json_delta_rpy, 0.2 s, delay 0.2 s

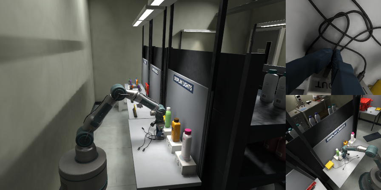R 554 -291 24, 12 13 -99, 57 80 17, 5. Base. Camera -543 -1043 776, 73 62 -29, 65 -76 2

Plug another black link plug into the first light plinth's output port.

{"arm": {"position": {"x": 0.0, "y": 0.5, "z": 0.4}, "rotation": {"roll": 0.2, "pitch": 0.1, "yaw": 0.1}, "grip": 0.19}}
